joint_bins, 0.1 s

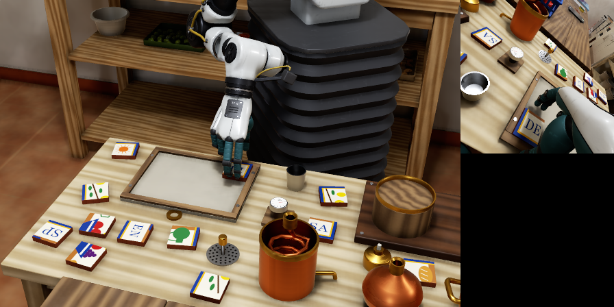R joints -34 14 141 -10 -81 44, 234 -303 806, -9 6 -99, 82 -56 -10, 78, tips 15 0 124, 24 93 125, 6 94 125, -10 40 66, -21 39 60. Torso joints 336. Base. Camera 1314 -654 1579, -80 24 -56, 29 96 0

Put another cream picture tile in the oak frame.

126 120 129 119 135 123 208 128 128 128 128 128 128 128 128 128 128 128 128 128 128 128 128 128 128 128
